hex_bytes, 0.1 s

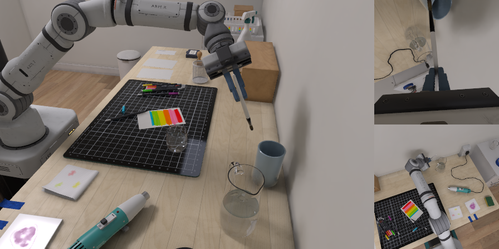R 131 300 561, 30 60 -74, 90 -42 2, 8. Camera 590, 1 57 82, 100 -1 0

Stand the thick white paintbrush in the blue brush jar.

8008A488A7AA7BE773FFF
